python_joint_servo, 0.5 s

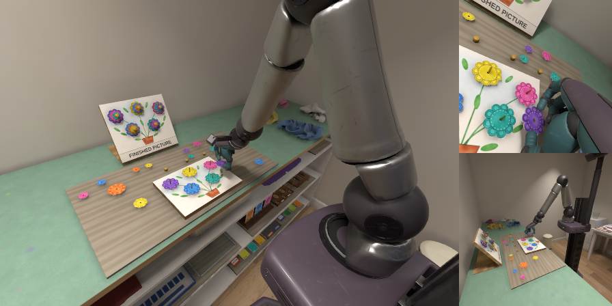R joints -29 33 -26 122 -32 -10 48, 514 45 82, 0 0 -100, 100 -6 0, 20, tips 17 22 107, 17 70 108, 6 44 68, -10 41 60, -22 41 54. Torso joints 743. Base. Camera -3 366 542, 69 -47 -56, -51 -86 9
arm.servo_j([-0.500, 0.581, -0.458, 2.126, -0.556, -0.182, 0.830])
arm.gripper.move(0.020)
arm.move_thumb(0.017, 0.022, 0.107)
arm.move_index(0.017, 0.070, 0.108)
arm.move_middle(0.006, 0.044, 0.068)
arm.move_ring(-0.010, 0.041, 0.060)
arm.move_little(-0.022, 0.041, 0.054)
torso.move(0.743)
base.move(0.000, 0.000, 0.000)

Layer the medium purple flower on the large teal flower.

arm.servo_j([-0.652, 0.631, -0.516, 2.113, -0.442, -0.172, 0.836])
arm.gripper.move(0.005)
arm.move_thumb(0.017, 0.026, 0.106)
arm.move_index(0.018, 0.066, 0.106)
arm.move_ring(-0.011, 0.041, 0.060)
arm.move_little(-0.021, 0.041, 0.054)
